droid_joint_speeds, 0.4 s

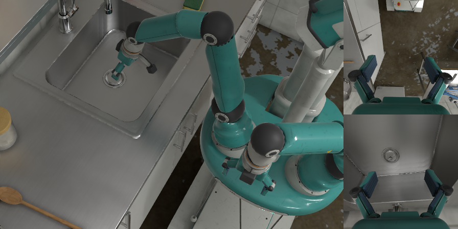R joints 88 -9 120 -4 36 11, 63 -582 947, -2 -21 -98, 99 -11 0, 95. L joints -51 31 57 -13 108 48, 367 -47 1208, 0 0 -100, 0 100 0, 96. Torso joints 495. Camera 928 -65 2367, -48 -17 -86, -47 88 8

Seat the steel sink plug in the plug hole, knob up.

done
